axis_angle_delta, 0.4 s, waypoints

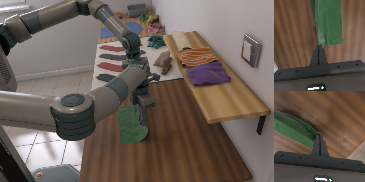R 671 -82 864, -2 0 -100, 39 -92 -1, 2. L 679 150 884, 4 -5 -100, -100 1 -4, 2. Base. Camera 643 -810 1528, 2 83 -56, 99 -10 -11

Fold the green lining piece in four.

right position: -1.6 0.2 -1.0; rotation: 0.16 -0.98 0.09 3.0; gripper: 0.0
left position: -2.2 0.3 -1.1; rotation: -0.08 -1.00 0.01 6.1; gripper: 0.0
base: 0.0 0.0 0.0
